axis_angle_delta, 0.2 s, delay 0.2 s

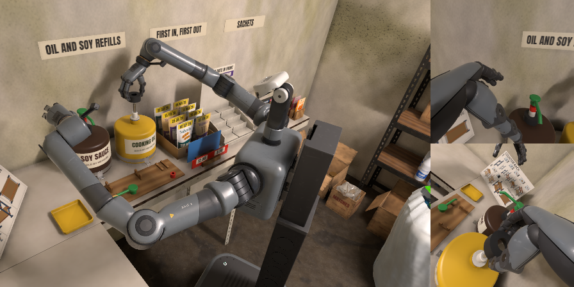R 691 -61 316, 0 0 -100, 33 94 0, 50, tips 17 11 124, 26 77 125, 6 77 125, -14 42 57. L 688 276 364, 37 -67 -65, -92 -17 -35, 96, tips 17 13 122, 29 -106 123, 6 -107 125, -18 -107 121. Base. Camera -117 908 957, 31 -76 -57, -89 -45 11

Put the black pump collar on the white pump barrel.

right position: 0.4 -0.3 -0.1; rotation: -0.40 -0.21 0.89 0.9; gripper: 3.5; thumb: 0.2 2.3 -0.4; index: -0.1 -1.1 -0.2; middle: 0.0 -1.2 -0.4; ring: 0.0 -0.1 0.0
left position: -0.1 0.0 0.0
base: 0.0 0.0 0.0
